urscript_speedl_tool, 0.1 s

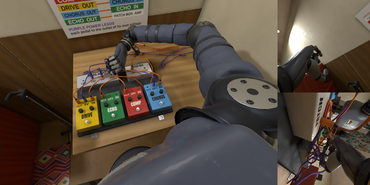R -156 434 400, -88 35 -33, 33 -5 -94, 0, tips 19 35 107, 21 56 108, 7 45 63, -10 43 56, -22 42 51. L -507 304 143, -51 50 70, 30 86 -41, 33, tips 15 -13 110, 15 -80 110, 7 -43 74, -10 -40 66, -21 -39 60. Base. Head -36 58. Camera 531, 0 85 53, 100 0 0

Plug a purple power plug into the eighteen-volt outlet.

speedl(in_tool([0.031, 0.001, 0.007, 0.00, 0.00, 0.00]), a=5) # right
rq_move(255) # right
set_thumb([0.000, 0.000, 0.000]) # right
set_index([0.000, 0.000, 0.000]) # right
set_middle([0.000, 0.000, 0.000]) # right
set_ring([0.000, 0.000, 0.000]) # right
set_little([0.000, 0.000, 0.000]) # right
speedl(in_tool([0.000, 0.000, 0.000, 0.00, 0.00, 0.00]), a=5) # left
rq_move(165) # left
set_thumb([0.000, 0.000, 0.000]) # left
set_index([0.000, 0.000, 0.000]) # left
set_middle([0.000, 0.000, 0.000]) # left
set_ring([0.000, 0.000, 0.000]) # left
set_little([0.000, 0.000, 0.000]) # left
set_base([0.000, 0.000, 0.00])
set_head([0.00, 0.00])
